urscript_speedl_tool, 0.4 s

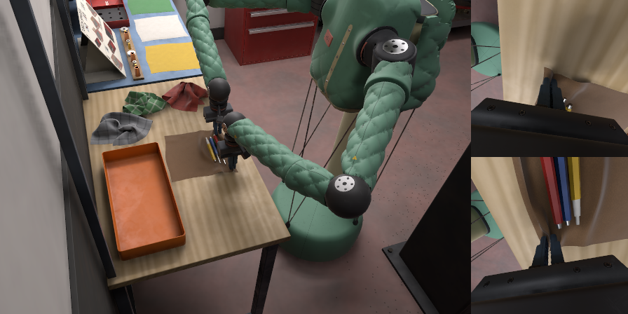R -14 1145 1256, 0 100 0, -95 0 -31, 7. L 47 1148 1066, 1 100 0, -95 1 -30, 2. Base. Camera 2011, 4 72 70, 100 -5 0

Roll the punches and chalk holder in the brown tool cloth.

speedl(in_tool([0.000, 0.013, -0.021, 0.25, -0.01, 0.00]), a=5) # right
rq_move(242) # right
speedl(in_tool([0.001, 0.008, -0.024, 0.24, 0.00, -0.02]), a=5) # left
rq_move(255) # left
set_base([0.000, 0.000, 0.000])
